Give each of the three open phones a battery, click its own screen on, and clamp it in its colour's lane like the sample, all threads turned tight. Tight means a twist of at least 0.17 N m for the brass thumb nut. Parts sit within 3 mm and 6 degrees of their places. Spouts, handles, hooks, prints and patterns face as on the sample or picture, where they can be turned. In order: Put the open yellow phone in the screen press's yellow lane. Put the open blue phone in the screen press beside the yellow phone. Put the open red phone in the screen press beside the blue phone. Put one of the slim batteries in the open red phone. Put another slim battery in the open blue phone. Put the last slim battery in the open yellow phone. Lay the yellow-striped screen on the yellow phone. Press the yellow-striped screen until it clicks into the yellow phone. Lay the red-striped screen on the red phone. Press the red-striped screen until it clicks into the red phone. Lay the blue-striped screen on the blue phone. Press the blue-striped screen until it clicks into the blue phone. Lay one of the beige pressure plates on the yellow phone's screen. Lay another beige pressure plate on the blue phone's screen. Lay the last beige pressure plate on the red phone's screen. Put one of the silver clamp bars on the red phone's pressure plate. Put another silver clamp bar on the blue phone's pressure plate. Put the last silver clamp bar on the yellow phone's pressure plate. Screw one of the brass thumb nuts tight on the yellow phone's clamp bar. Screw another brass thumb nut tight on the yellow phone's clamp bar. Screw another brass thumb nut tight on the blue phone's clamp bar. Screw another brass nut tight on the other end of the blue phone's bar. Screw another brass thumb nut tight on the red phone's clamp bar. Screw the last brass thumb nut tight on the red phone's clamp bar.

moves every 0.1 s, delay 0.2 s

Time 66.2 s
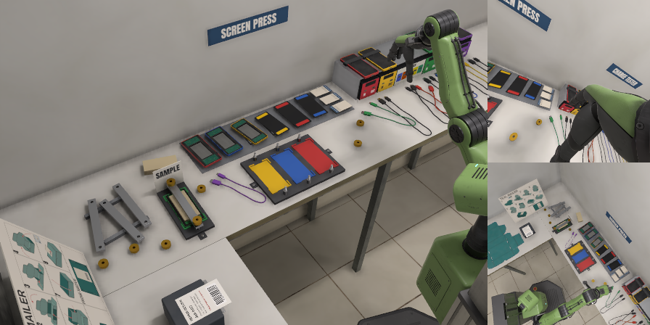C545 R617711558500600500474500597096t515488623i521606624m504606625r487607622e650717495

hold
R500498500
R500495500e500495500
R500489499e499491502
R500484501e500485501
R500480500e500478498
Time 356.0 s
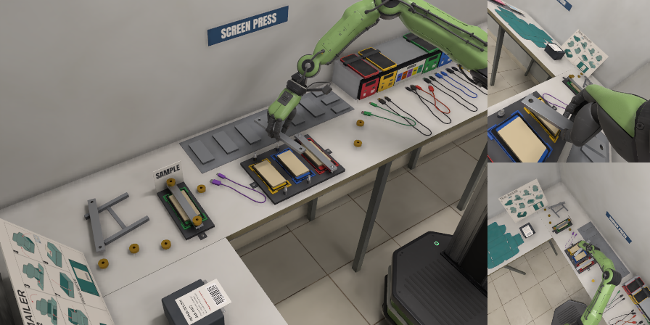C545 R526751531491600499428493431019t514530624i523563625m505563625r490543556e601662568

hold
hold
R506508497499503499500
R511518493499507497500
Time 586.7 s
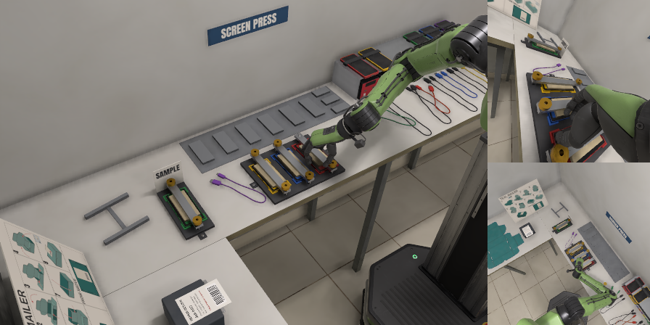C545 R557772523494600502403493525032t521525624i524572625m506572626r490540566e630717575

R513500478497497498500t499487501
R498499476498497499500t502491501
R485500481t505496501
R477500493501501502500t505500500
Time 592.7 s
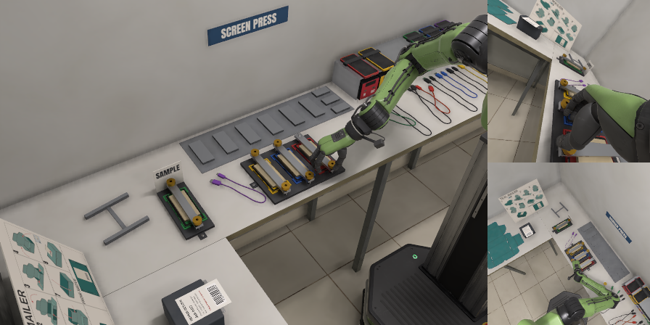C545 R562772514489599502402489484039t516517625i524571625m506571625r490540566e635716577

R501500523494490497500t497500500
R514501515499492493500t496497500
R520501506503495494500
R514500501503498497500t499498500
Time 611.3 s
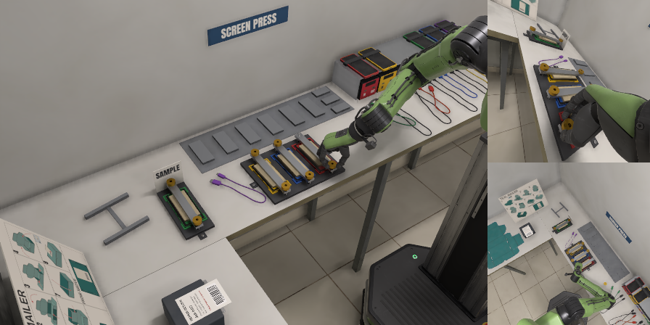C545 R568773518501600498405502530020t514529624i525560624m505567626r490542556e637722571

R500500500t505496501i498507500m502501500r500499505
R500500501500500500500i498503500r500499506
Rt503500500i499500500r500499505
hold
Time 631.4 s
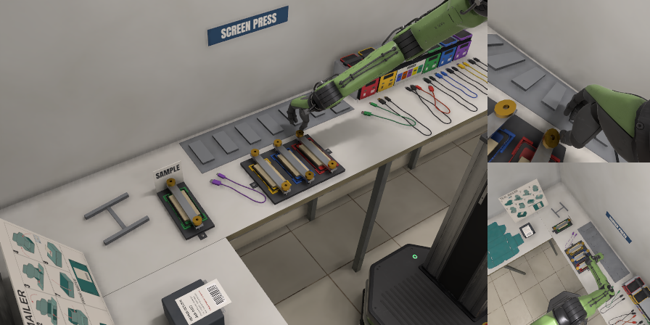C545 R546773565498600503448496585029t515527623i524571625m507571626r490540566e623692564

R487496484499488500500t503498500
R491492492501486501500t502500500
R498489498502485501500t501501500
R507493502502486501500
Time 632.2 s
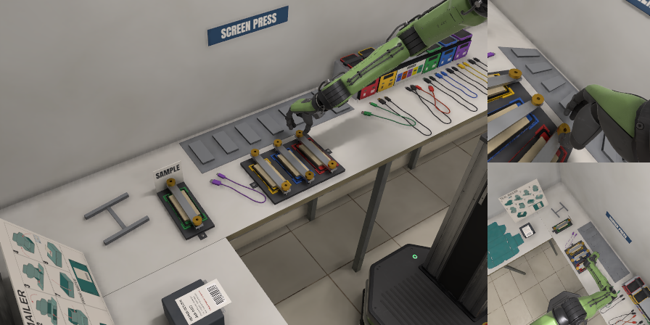C545 R544769556498600503426497567034t515522624i524571625m507571626r490540566e626690568

R500513500500487500500
R501508500500492500500
R500502500500497500500
hold
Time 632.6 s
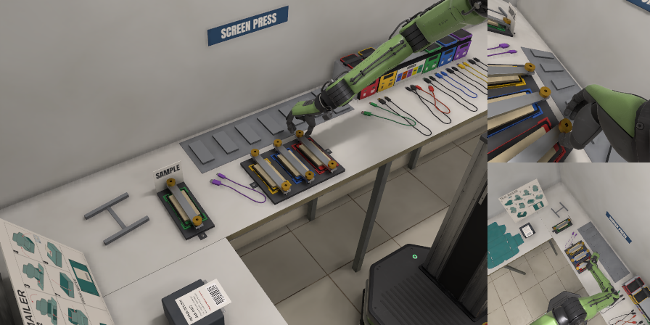C545 R545773557497600503412496548034t515522624i524571625m507571626r490540566e628689569

Rt500504500i500496500m500495500
Rt500512500i500489500m500488500
Ri500489500
Rt501509498i499496499m499496498r500500499
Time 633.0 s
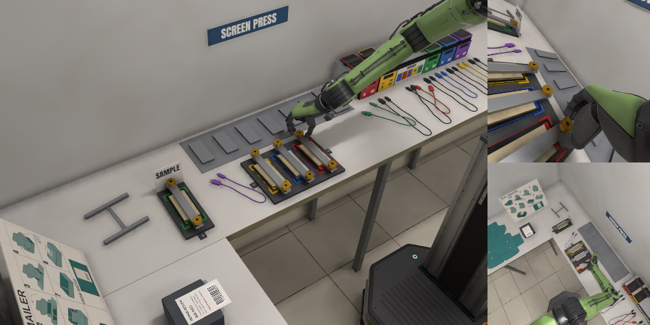C545 R545773557497600503411496545033t515523624i524571625m507571626r490540566e629689569

Rt502520493i498494497m499492495r500500497
Rt504532486i497487495m499486492
Rt504533485i498485494m499485492r500500497
Rt504534485i498483494m499483493r500500497
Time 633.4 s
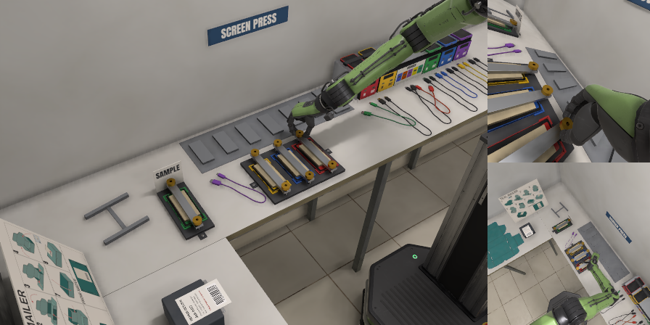C545 R545773557497600503411496545021t515528625i524564625m506564626r490540565e629689569

R499499500500501500500
R499499499500508499500m500484493r500500497
R498499499499515499500i497483494r500501497
R498499499498518499500
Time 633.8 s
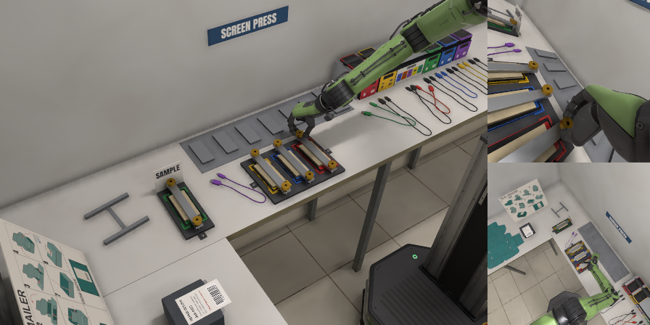C545 R546774557497600503411496545018t515531624i524564625m505562624r490541561e629689569

R498499498498518499500
R498499498499518499500m500485493r500501498
R498499498499518499500
R498499499499519500500
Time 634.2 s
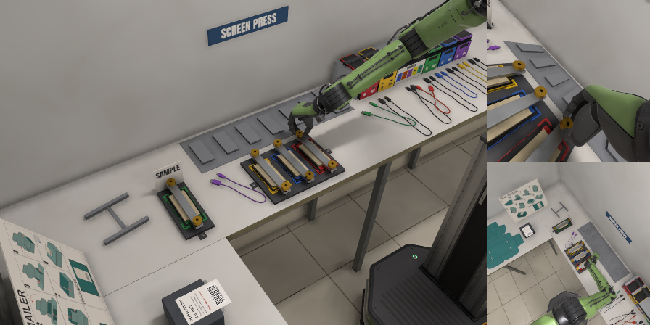C545 R545773557500600501425499566018t514530624i523564625m505562625r490541558e627692565

R498499499499519500500
R498499499499518500500
R498499499500518500500
R498499499500519500500
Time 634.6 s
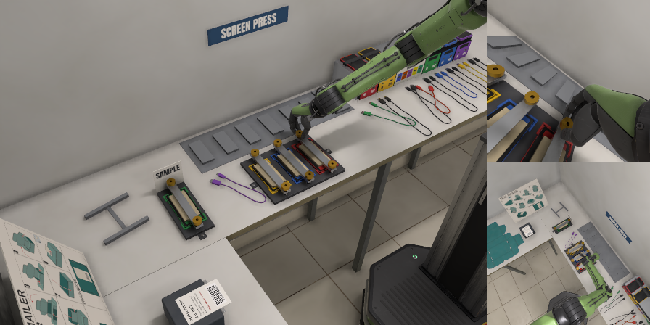C545 R545773557500600500443500582018t514530624i523563625m505562625r490542556e623695560

R498499499500519500500
R498499499500519500500
R498499499501518501500
R498499500501518501500
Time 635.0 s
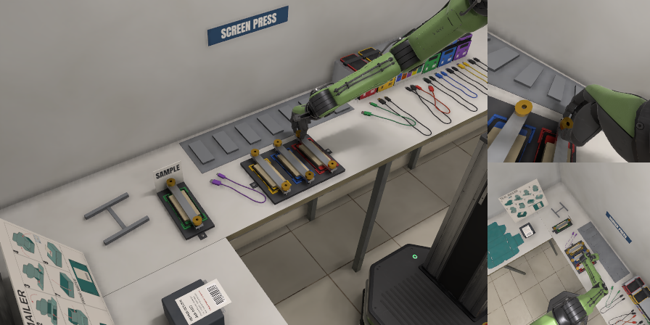C545 R545773557501600500471501596018t514530624i523563625m505562625r490542556e618697554

R498499500501519501500
R498499500502519501500
R498499500502517501500
R498499500501511500500
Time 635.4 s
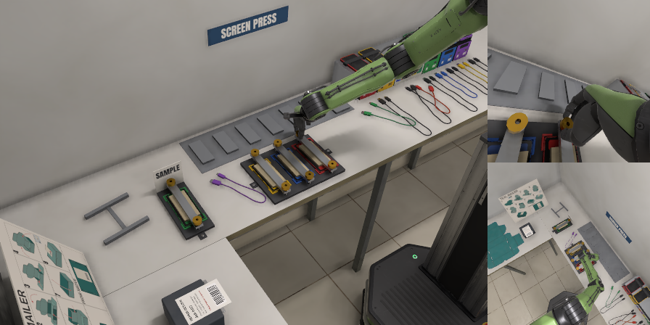C545 R545773557500600501499499600018t514530624i523563625m505562625r490542556e613698548

hold
hold
R499499501t505527490i498488496m500488495r500501499
R500499501t501509498i499496499m500496499r500501500
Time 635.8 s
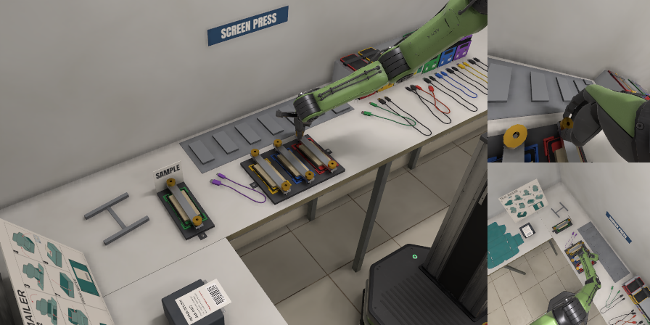C545 R545773557500600503516497599018t513530624i523563625m505563625r490542556e609699544

Rt500499500i500501500m500501500r500499500
R500500501500498500500t500498500i500502500m500502500r500499501
R501500501499486500500t500498500i500503500m500503500
R502500500498473500500t500497500i500504500m500504500
R502500500498468499500t501493500i500506500m501507500r500499504
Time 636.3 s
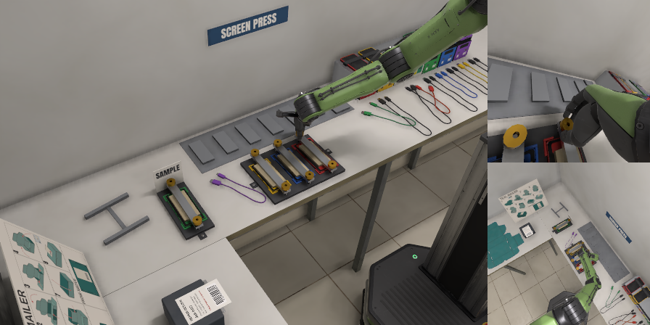C545 R545773557500600503514497599022t513527624i523565625m505564625r490542556e609698545

R501500500499467499500t502495500i500504500m501505500r500499505
R500500500499467500500t502497500r500498506
R499500499500467501500r500499505
R500501499500468501500r500500504
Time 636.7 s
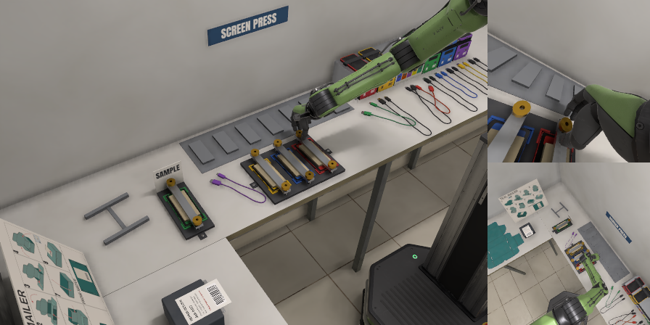C545 R546773557501600500470500595034t514522624i523570625m505570625r490541560e619697555

R501500499501468501500r500500503
R501500499502468501500t500501500
R500500499502470502500t500505500i500497500m501496500
R500500499501481502500t500512500i500490500m501488500
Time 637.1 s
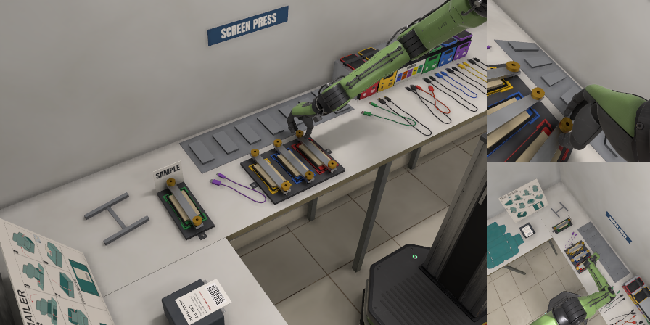C545 R545773557500600501428499569034t515522624i523571625m506571625r490540565e626692565

Ri500490500
R500500500t501504499i500499500m500498499
Rt502516495i499496498m499494496r500500498
Rt504529488i498490496m499488493r500500497
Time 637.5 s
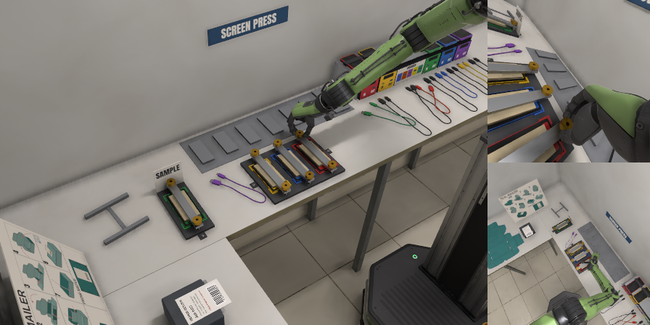C545 R545773557497600503411496545021t514528625i524564626m507564627r490540566e629689569

Rt504534485i498485495m499484492
Rt504532486r500500497
Rt503533485i498484494m499482492r500500497
hold
R499499500500502500500r500500497
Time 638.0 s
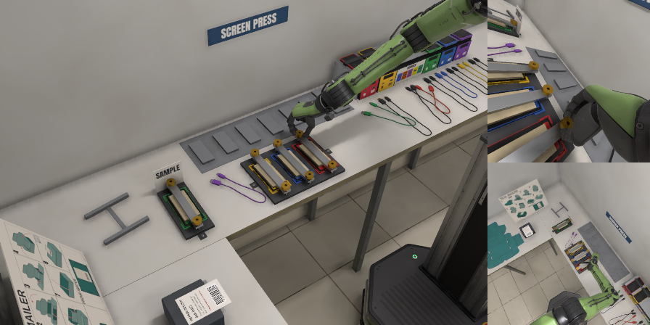C545 R546774557497600502411496545018t515531624i523564625m507565625r490540563e629689569

R499499500499512499500
R498499500499522499500i498485495r500501497
R498499500498526498500
R498499499499526499500
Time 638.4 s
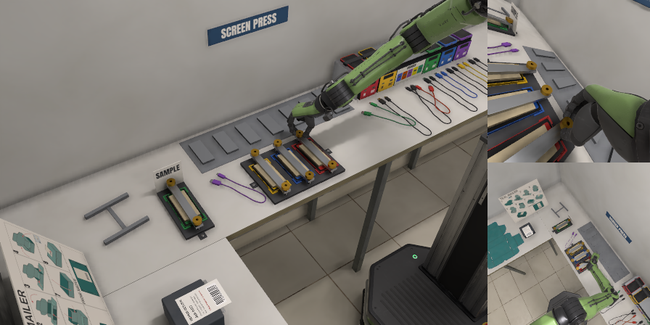C545 R546773557498600502415497552018t515531624i524563624m507565625r490540559e628690568

R498499499499516499500r500501499
R499499499500506500500
Rt508534484i498487495r500501499
hold
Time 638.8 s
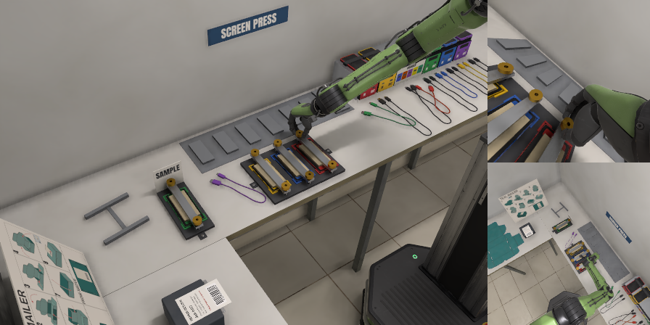C545 R545773557500600500435500576018t512531624i524562624m507565625r490541557e625694562

R499499499500502500500
R499499500500510500500r500501499
R499499500499519500500
R498499499499523500500
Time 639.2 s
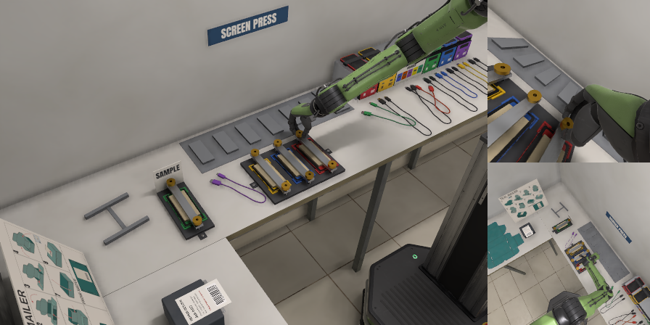C545 R545773557500600500439500579018t513530624i525562624m507565625r490542556e624694562

R498499500500524500500
R499499500500524500500t510534484
R499499500501525500500
R499499500501525500500
